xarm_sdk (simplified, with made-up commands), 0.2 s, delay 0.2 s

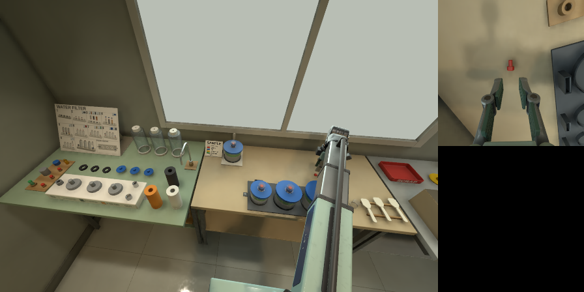R 726 -283 74, 0 0 -100, -97 24 0, 26. Base. Camera 38 180 801, 73 9 -67, 13 -99 0
arm.set_servo_cartesian([726.3, -283.1, 73.6, 180.0, 0.0, -104.0])
arm.set_gripper_position(235)
base.move(0.0, 0.0, 0.0)

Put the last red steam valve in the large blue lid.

arm.set_servo_cartesian([727.7, -282.7, 55.9, 180.1, 0.0, -104.6])
base.move(0.0, -0.2, 0.0)
